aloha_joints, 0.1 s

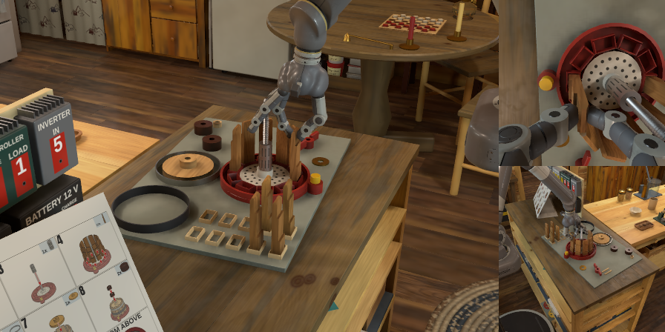R joints -38 28 -34 118 16 41 -29, 549 69 167, 10 0 -99, 99 9 10, 3, tips 0 -14 175, 30 98 176, 0 13 178, -30 94 176. Torso joints 841. Base. Camera 78 1393 806, 36 -81 -46, -91 -41 1
[-0.656, 0.492, -0.598, 2.060, 0.278, 0.710, -0.514, 0.02, 0.000, -0.014, 0.175, 0.030, 0.098, 0.176, 0.000, 0.013, 0.178, -0.030, 0.094, 0.176, 0.841, 0.000, 0.000, 0.000]

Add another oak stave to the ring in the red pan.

[-0.639, 0.512, -0.577, 2.064, 0.306, 0.682, -0.522, 0.00, 0.000, 0.003, 0.167, 0.030, 0.098, 0.176, 0.000, -0.016, 0.163, -0.030, 0.094, 0.176, 0.841, 0.000, 0.000, 0.000]
